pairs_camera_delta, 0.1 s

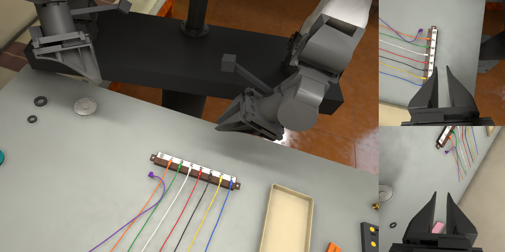R -188 -100 554, 17 93 32, 29 27 -92, 20. L 65 -5 569, -56 47 68, 10 -78 62, 16. Camera 601, 11 -55 -83

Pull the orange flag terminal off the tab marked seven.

R: position x=-3 y=+7 z=+1 rotation rx=+0.6 ry=-8.0 rz=+0.0 | L: position x=-26 y=+18 z=+0 rotation rx=-5.6 ry=+6.3 rz=-0.2
